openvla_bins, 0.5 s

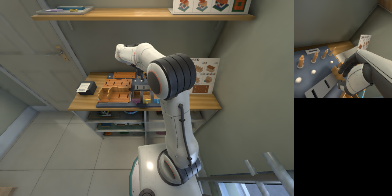R -13 -157 806, 4 62 78, 90 -35 24, 19, tips 21 47 176, 34 87 178, 9 87 178, -14 57 94, -30 55 84. Base. Camera 655, 0 -64 -77

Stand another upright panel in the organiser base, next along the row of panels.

161 124 141 128 178 188 36 128 128 128 128 128 128 128 128 128 128 128 128 128 128 128 128 128 128
